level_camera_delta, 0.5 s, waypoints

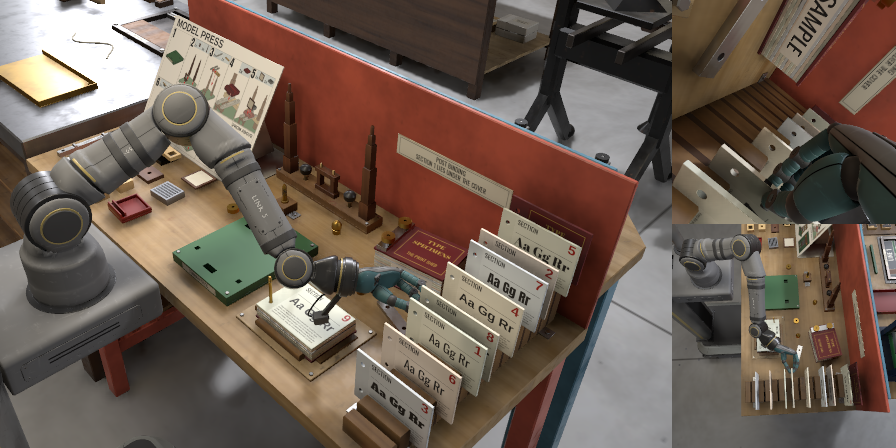R 158 769 806, 76 17 -63, 64 0 77, 1, tips 13 32 105, 18 45 105, 3 45 105. Base. Camera 1765, 2 60 80, 100 -3 0

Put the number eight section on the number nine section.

R498485502t505534480i498477487m501490493 B500500500
